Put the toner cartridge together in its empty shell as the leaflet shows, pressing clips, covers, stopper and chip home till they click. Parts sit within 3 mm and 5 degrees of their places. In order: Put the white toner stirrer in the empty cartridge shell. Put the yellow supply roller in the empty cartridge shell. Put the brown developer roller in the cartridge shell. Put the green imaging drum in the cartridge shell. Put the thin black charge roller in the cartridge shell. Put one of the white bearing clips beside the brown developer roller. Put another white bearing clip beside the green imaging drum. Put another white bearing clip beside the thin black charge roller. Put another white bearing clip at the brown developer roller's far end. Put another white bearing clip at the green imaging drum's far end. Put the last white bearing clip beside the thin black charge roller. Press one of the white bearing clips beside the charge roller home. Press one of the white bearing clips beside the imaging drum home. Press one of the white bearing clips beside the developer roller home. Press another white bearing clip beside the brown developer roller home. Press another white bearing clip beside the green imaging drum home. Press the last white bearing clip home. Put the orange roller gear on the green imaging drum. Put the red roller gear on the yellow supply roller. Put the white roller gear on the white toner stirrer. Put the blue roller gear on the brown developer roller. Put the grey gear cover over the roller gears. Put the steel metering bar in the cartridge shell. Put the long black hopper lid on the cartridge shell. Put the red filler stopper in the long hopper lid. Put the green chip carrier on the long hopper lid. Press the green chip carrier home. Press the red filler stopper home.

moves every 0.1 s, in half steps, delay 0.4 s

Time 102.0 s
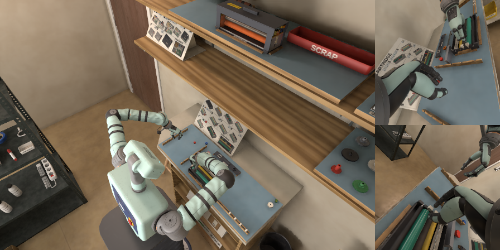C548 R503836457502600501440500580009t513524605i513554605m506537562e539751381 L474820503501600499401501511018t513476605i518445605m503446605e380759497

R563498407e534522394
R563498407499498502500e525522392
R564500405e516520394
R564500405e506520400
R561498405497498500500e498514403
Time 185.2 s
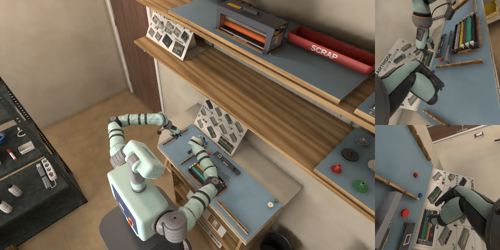C548 R522825492554584509486499599017t513519605i512560605m505536562e524786395 L474820503501600500401501511000t518463568i515461604m505464563e378775498

R500496497
hold
hold
hold
hold
R501498496
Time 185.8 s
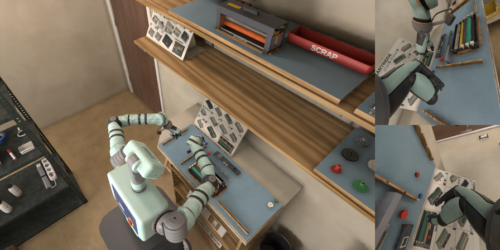C548 R521826494557582509485500599017t513519605i512560605m505536562e522786397 L474820502501600500401501511000t518463568i515461604m505464563e378775498

hold
R499496494
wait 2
B500501500
B500509500
B500523500
R495498503 B499537499
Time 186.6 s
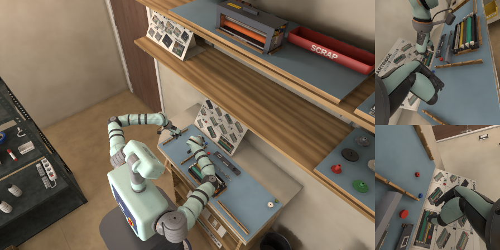C548 R522826494557582509485500599017t513519605i512560605m505536562e522786396 L474820502501600500401501511000t518463568i515461604m505464563e378775498

B499547499
B499549500
B500544500
B500533499
B500517499
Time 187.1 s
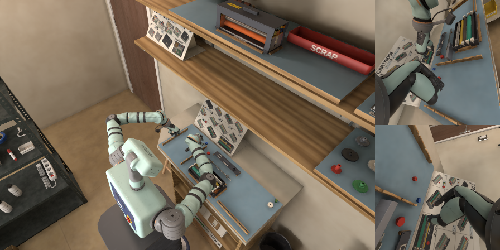C548 R517826499557582509485500599017t513519605i512560605m505536562e516786404 L469820508500600501401500511000t518463568i515461604m505464563e372775505

hold
hold
hold
hold
hold
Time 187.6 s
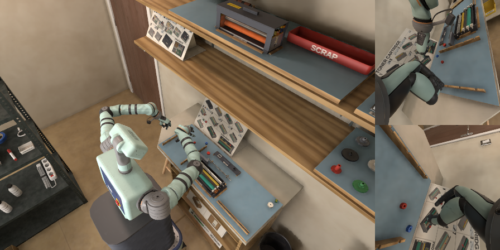C548 R503826517558581508485501599017t513519605i512560605m505536562e505786418 L455821526501600499401501511000t518463568i515461604m505464563e361775520

hold
hold
hold
hold
R500508497t499502500
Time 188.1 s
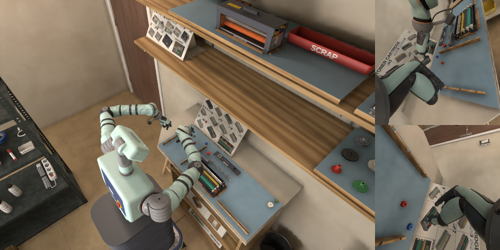C548 R503826516557582508485500599017t513519605i512560605m505536562e504786419 L456821525501600500401501511000t518463568i515461604m505464563e360775520

R498524499t500503499i501499500
R498540499t500507498i501495499m500500498
R500552497t500501500i500501501m500501500
R503558497t500504500i500498500m500500499
R501556496t500506499i500495499m500500498
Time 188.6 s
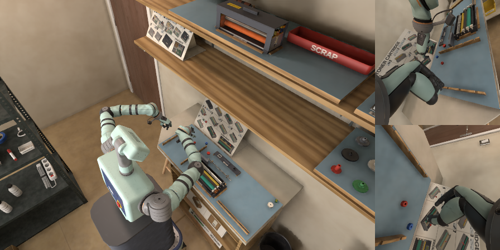C548 R504827516557582509485500599016t513519605i512560605m505536562e504786418 L456820524501600500401501511000t518463568i515461604m505464563e360775520

R501540496t500498500i500499500m500500501
R498524496
R500510497
hold
hold
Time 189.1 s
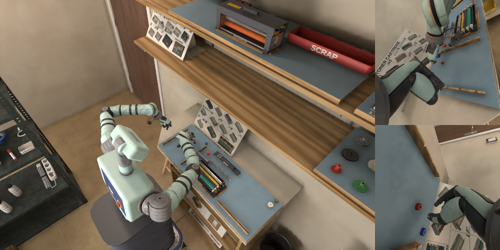C548 R504841516557582508485500599009t513525604i513557605m505537561e500793418 L456820525501600500401501511000t518463568i515461604m505464563e360775520

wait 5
R497496497
hold
hold
hold
R500506497
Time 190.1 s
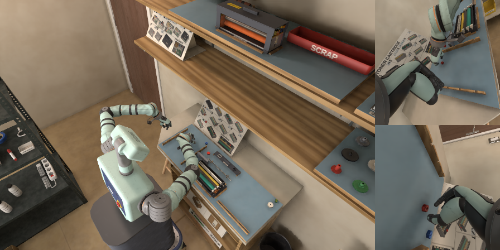C548 R504845516557582508485500599014t513521604i513558605m505537562e499795418 L456820525501600500401501511000t518463568i515461604m505464563e360775520

R500516497500500503500
R498520496
R498518496
hold
R500500497
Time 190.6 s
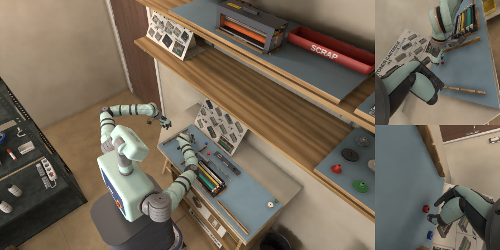C548 R504847516557582508485500599014t513521604i513558605m505537562e498795419 L456820525501600500401501511000t518463568i515461604m505464563e360775520

hold
hold
hold
Rt500504500i500495500
hold
Ri500495500
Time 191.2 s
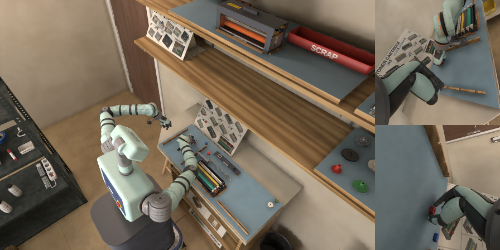C548 R504850516556582508485500599014t513521604i513558605m505537562e497797419 L456820525501600500401501511000t518463568i515461604m505464563e360775520

Rt500503500i500495500
Rt500503500i500495500
Rt500503500i501495500
Rt500501500i500497499
Rt500505499i501494498m500500498
Rm500500497
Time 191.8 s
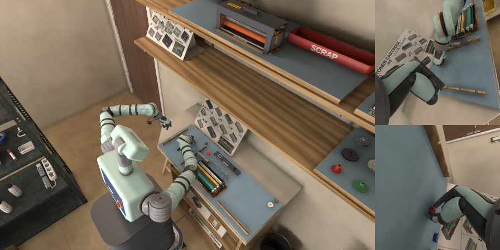C548 R504850516556582508485500599006t513525604i513552606m505537563e497797419 L456820525501600500401501511000t518463568i515461604m505464563e360775520

Rt500507498i501493498
Rm500500497
Rt501507498m500500497
hold
Rm500500497
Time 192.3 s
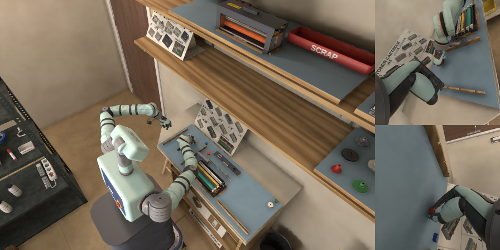C548 R504850516556582508485500599005t513526605i513549605m505537560e497797419 L456820525501600500401501511000t518463568i515461604m505464563e360775520

Rt501507498
R498486496i501493498m500500498
R498472496m500500498
R503454490500502503500t501507498
R512436476500508510500i501492497e540474486
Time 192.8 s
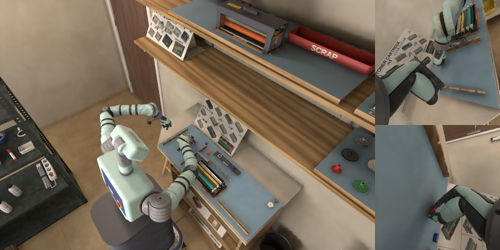C548 R504850516556582508485500599004t513526604i513549605m505537557e497797419 L456820525501600500401501511000t518463568i515461604m505464563e360775520

R518438461501516518500t501508498m500501499
R527456447501522524500m500501499
R530476440500524528500
R530490437500524528500m500500499
R530496437500524528500
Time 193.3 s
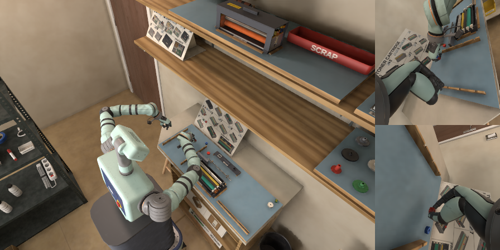C548 R505840513552585506489499599004t513527604i513549605m506537554e502794417 L456820525501600500401501511000t518463568i515461604m505464563e360775520

R532498438499526530500
R533498437501526531500
R533496437501526531500
R531496435499524530500e531504448
R531498435499524530500
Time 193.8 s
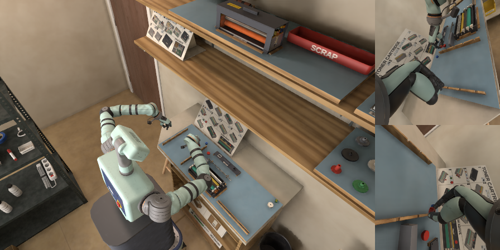C548 R512836497529596498512498599005t513527604i513549605m506538553e515796404 L456820525501600500401501511000t518463568i515461604m505464563e360775520

R533498437500524528500
R533498437499526530500
R530498437501524531500
R530500437501524531500
R531500435499524530500
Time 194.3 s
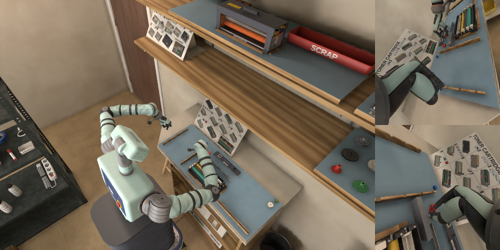C548 R520836481500600496534504594004t513527604i513549605m506538553e524799389 L456820525501600500401501511000t518463568i515461604m505464563e360775520

R531498435499524530500
R530498437501522531500
R530500437501522531500
R530500437502522530500
R531498435502522530500
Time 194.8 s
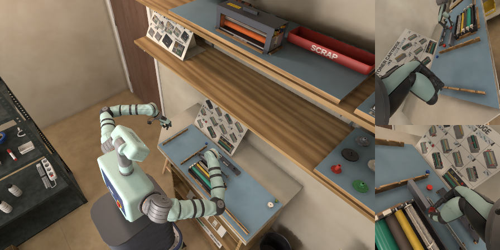C548 R528836464472596499552516584004t513527604i513549605m506538553e529800372 L456820525501600500401501511000t518463568i515461604m505464563e360775520

R531498435499522530500
R530500437499522530500
R530500437501522531500
R528500436501522531500
R528502436501522531500
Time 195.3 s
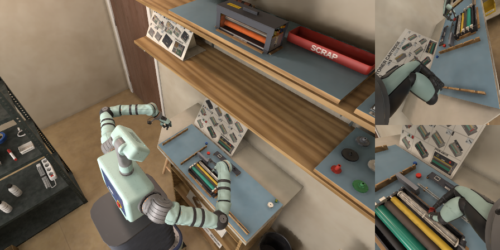C548 R536836447446584510562531572004t513527604i513549605m506538553e531800354 L456820524501600500401501511000t518463568i515461604m505464563e360775520

R528502436501522531500
R528502436501522531500
R526506436501522531500
R520520447500520528500
R511540460501516524500
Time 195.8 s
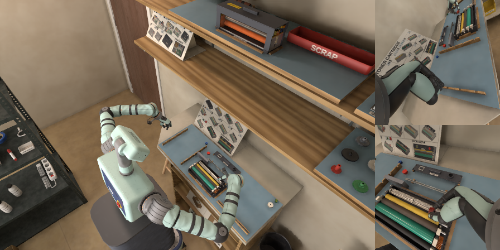C548 R543836430428565524564550558004t513527604i513549605m506538553e530799339 L456820524501600500401501511000t518463568i515461604m505464563e360775520

R506544477502512517500
R498536493501506508500
R494524501499502502500
hold
hold
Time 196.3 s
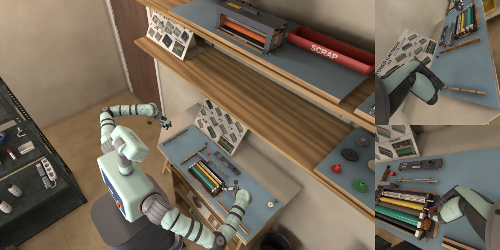C548 R549842417419544539559566548004t513527604i513549605m506538553e526800329 L456820524501600500401501511000t518463568i515461604m505464563e360775520

hold
hold
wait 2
R497498500
hold
R499498502
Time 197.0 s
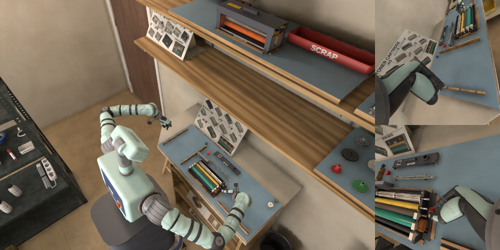C548 R548847417419543540558567546004t513527604i513549605m506538553e525803330 L456820524501600500401501511000t518463568i515461604m505464563e360775520

hold
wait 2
R497498503
R498500506502500501500
R497500507
R495498506
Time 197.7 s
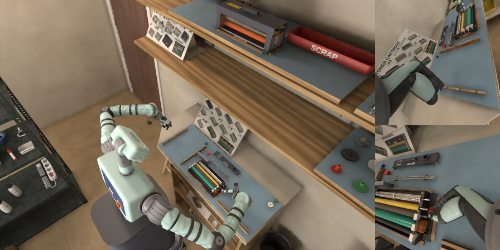C548 R548847418419543540558567546004t513527604i513549605m506538553e525803330 L456820524501600500401501511000t518463568i515461604m505464563e360775520

R495496503
R495496503
hold
hold
hold
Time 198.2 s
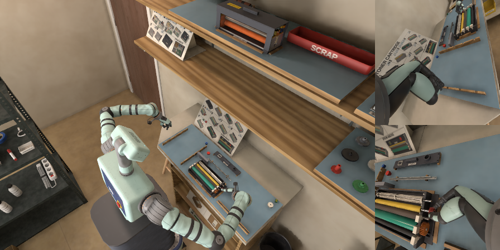C548 R548847419419542540558567547004t513527604i513549605m506538553e525804331 L456820524501600500401501511000t518463568i515461604m505464563e360775520

hold
hold
R498496496
R502496491
R503496493
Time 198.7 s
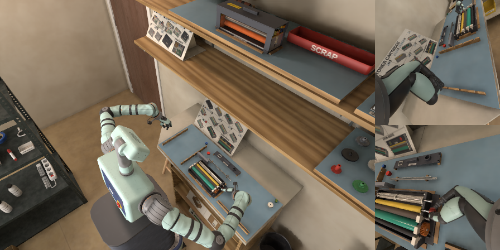C548 R547847420419542540558567547004t512527604i513549605m506538553e525804332 L456820524501600500401501511000t518463568i515461604m505464563e360775520

Rt502509497i501493498
hold
hold
hold
R497498500
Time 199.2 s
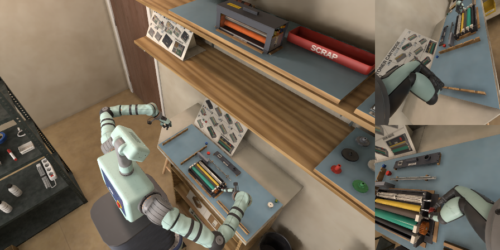C548 R548847419419542540558567547005t513527604i513549605m506538553e525804331 L456820524501600500401501511000t518463568i515461604m505464563e360775520

R495498503
R495498503
R495498503
hold
hold
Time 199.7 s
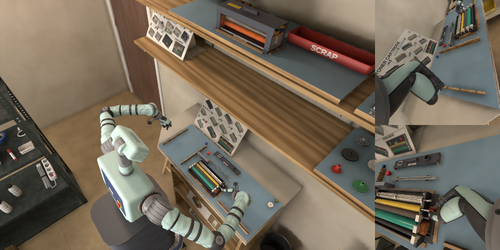C548 R548847419419542540558567547004t514528604i513550606m506538553e525804331 L456820524501600500401501511000t518463568i515461604m505464563e360775520

hold
Rt500508498
hold
hold
R496498502
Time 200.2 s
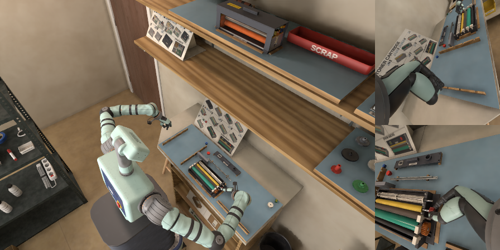C548 R547847420419542540558567547004t514527604i513550606m506538553e525804331 L456820524501600500401501511000t518463568i515461604m505464563e360775520

R492498507
R491498508
R494498508
hold
hold
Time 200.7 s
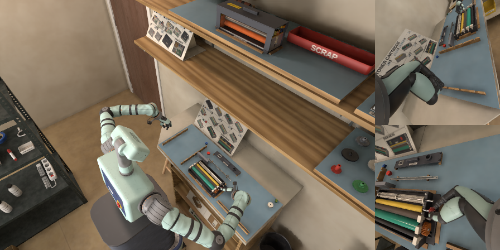C548 R547847420419542540558567547004t513527604i513549605m506538553e525804332 L456820524501600500401501511000t518463568i515461604m505464563e360775520

R498498499
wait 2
Rt500504499i500496499
Rt500501500i500501500
Rt500499500
Rt500499500i500502500
Rt500498500i500502500
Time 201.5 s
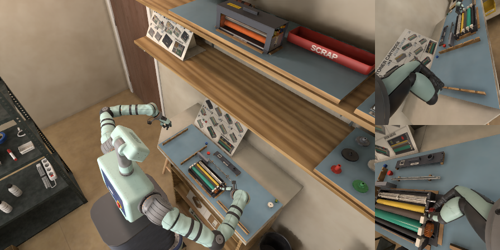C548 R546847422419542540558567547004t513527604i513549605m506538553e525804332 L456820524501600500401501511000t518463568i515461604m505464563e360775520

R498496499t500498500i499503500
Rt500498500
Ri499503500m500500501
Rt500501500i500502500m500501503
Rt500501500m500500504
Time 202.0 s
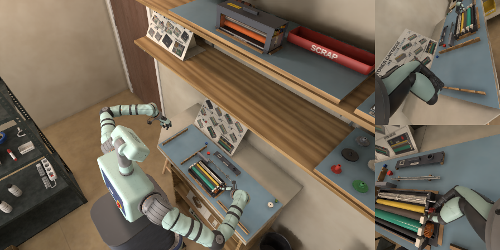C548 R546847422419542540558567547008t513524605i513551606m506538553e525804332 L456820524501600500401501511000t518463568i515461604m505464563e360775520

Rm500499507
hold
R501496498m500500503
R505492497m500500502
R509490492
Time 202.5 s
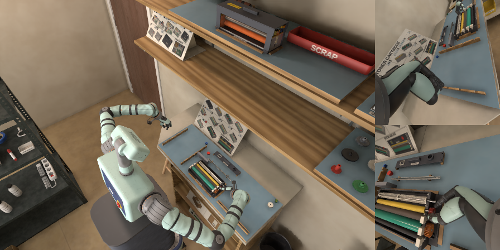C548 R546847422419542540558567547011t513523605i513555606m506538555e525804332 L456820524501600500401501511000t518463568i515461604m505464563e360775520

R513492484
R510494485m499500501
hold
hold
hold
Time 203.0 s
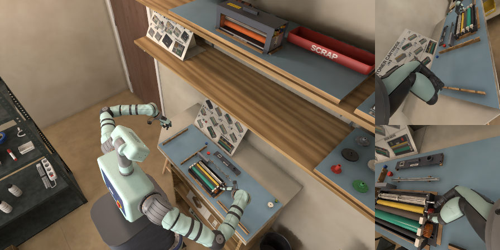C548 R547846421419542540558567547010t513523605i513555606m506537561e525803332 L456820524501600500401501511000t518463568i515461604m505464563e360775520

R504486495498500499500t500495500i500505500
R510474490497500495500t500490500i500511500
R523476488493496487500t500490500
R534482486489490478500
R542488485484488475500
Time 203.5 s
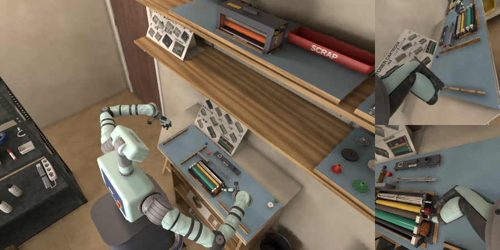C548 R549846419419542540558567547010t513523605i513555606m505537562e525803332 L456820524501600500401501511000t518463568i515461604m505464563e360775520

R545490485483488471500
R547492486482488468500
R545494485482488468500
R547494483481488469500
R547494483481486469500
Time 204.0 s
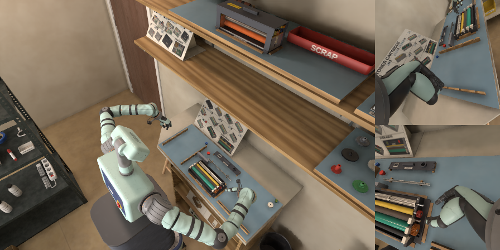C548 R556842416424556531564562545026t513513605i513566606m505537562e528797333 L456820524501600500401501511000t518463568i515461604m505464563e360775520

R547494483482486468500
R544494484482488468500
R544494484482488468500
R545494485484488469500
R544496487483488471500
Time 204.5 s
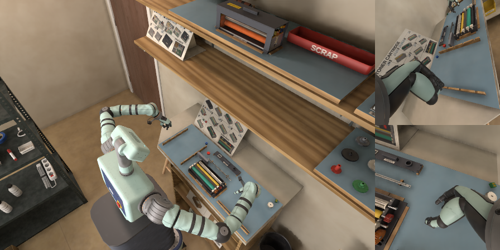C548 R570842411441580511575549544026t513513605i513566606m505537562e532792338 L456820524501600500401501511000t518463568i515461604m505464563e360775520

R544498484481488469500
R545496485482488468500
R544496484482486468500
R544496484482486468500
R544496484482488468500
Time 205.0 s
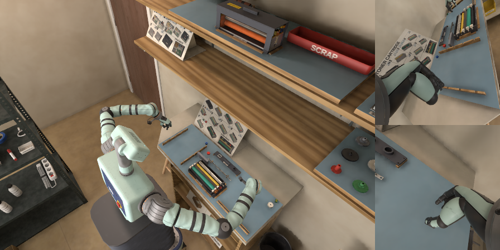C548 R584841406466594491582534546026t513513605i513566606m505537562e533790342 L456820524501600500401501511000t518463568i515461604m505464563e360775520

R544498484482488468500
R544500484482488468500
R544500484481488469500
R542502483483488471500
R538504484484488472500
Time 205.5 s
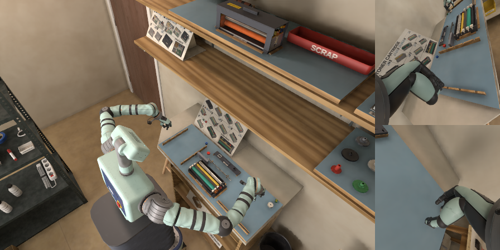C548 R598841402497596472584518552026t513513605i513566606m505537562e534789344 L456820524501600500401501511000t518463568i515461604m505464563e360775520

R534508486487488474500
R523514490491492482500
R513516493493496489500
R505508497
hold
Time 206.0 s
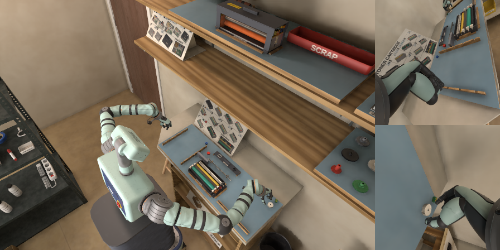C548 R611842397526587458580505559026t513513605i513566606m505537562e534791346 L456820524501600500401501511000t518463568i515461604m505464563e360775520

R497498497501500498500
hold
hold
hold
R497508500
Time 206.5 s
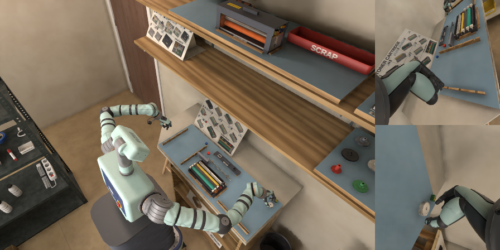C548 R616845396536582455578501563026t513513605i513566606m505537562e533793347 L456820524501600500401501511000t518463568i515461604m505464563e360775520

R499518502
R500522500
R498520499
R497510500
hold
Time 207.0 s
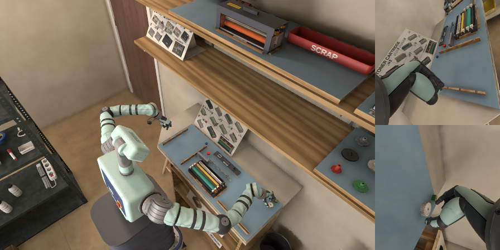C548 R616847396536582455578500562026t513513605i513566606m505537562e533793347 L456820524501600500401501511000t518463568i515461604m505464563e360775520

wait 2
Rt500506500i500494500
hold
Ri500494500
Rt500505500i500494500
Rt500504500i500494500
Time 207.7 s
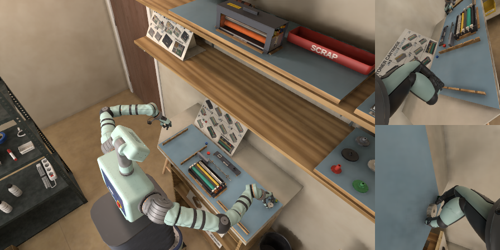C548 R616850396536582455578500563026t513513605i513566606m505537562e533796349 L456820524501600500401501511000t518463568i515461604m505464563e360775520

Rt500501499i500497499
Rt500505499i500493498m500500499
Rt500508498i501491497m501500497
R498488499i501492498
R498474499502500501500t501510498m500500497
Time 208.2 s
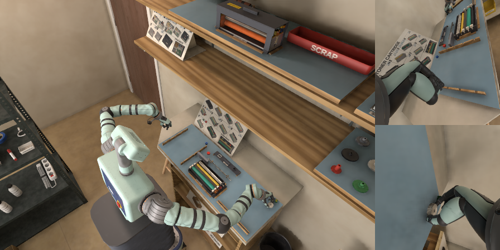C548 R616850396536582455578500563017t513519605i513559606m505537562e533796349 L456820524501600500401501511000t518463568i515461604m505464563e360775520

R490462500505502507500m500500497
R477456507509506515500
R464464512514508521500m500500497
R458476515517510527500
R455488515519512531500
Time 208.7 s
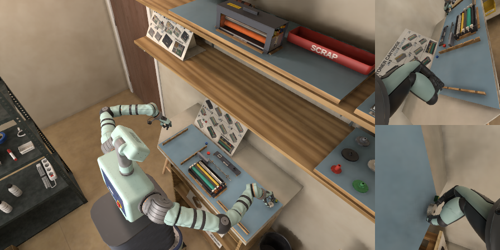C548 R615847396535583456578500562016t513519604i513558605m505537559e533795348 L456820524501600500401501511000t518463568i515461604m505464563e360775520

R455492515521512532500m500500498
R455494515521512532500
R455496515519512531500
R453498517519512531500
R453498517521510532500
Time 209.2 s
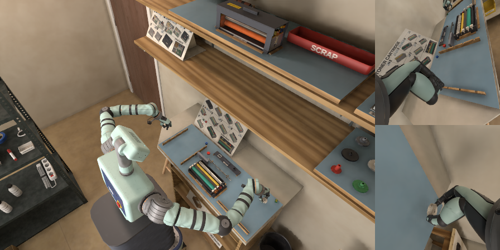C548 R605842400512594467582510556016t513519604i513558605m505537555e533791345 L456820524501600500401501511000t518463568i515461604m505464563e360775520

R455498515521510532500
R454498512519512531500
R455498515519512531500
R455498515519512531500
R452498515521512532500
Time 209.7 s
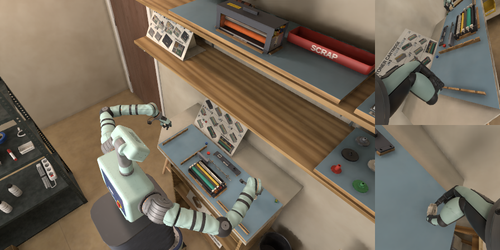C548 R592841405481597485583524551016t513519604i513558605m505537554e533791343 L456820524501600500401501511000t518463568i515461604m505464563e360775520

R453498514522512530500
R454500512520510529500
R455500515519510531500
R455500515519512531500
R453500514519512531500
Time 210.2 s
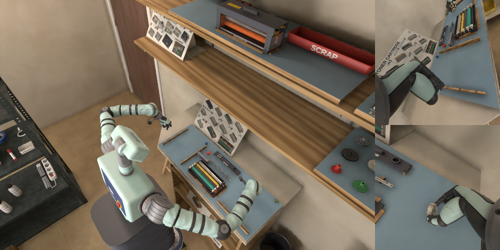C548 R578842410454589506579538547016t513519604i513558605m505537554e532793340 L456820524501600500401501511000t518463568i515461604m505464563e360775520

R453500514519510531500
R452502515521510532500
R453506517520512529500
R455512515517510527500
R464516512512508520500
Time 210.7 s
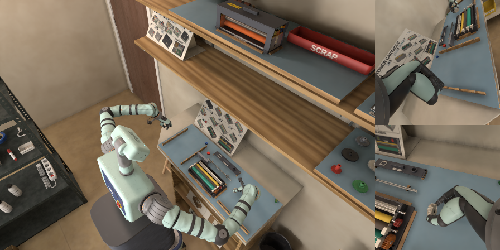C548 R565842415433569526572551547016t513519604i513558605m505537554e530796336 L456820524501600500401501511000t518463568i515461604m505464563e360775520

R477520510508504512500
R487516507
R493508502
hold
R498496499500500500500
